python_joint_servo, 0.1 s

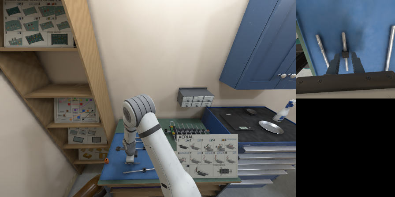R joints -36 42 121 0 17 -53, 413 260 838, 0 0 -100, 100 -1 0, 28. Torso joints 564. Base. Camera 14 149 1619, 86 -2 -51, -2 -100 0
arm.servo_j([-0.635, 0.737, 2.114, 0.006, 0.295, -0.930])
arm.gripper.move(0.028)
torso.move(0.564)
base.move(0.000, 0.000, 0.000)

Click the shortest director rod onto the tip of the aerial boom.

arm.servo_j([-0.635, 0.771, 2.108, 0.007, 0.265, -0.931])
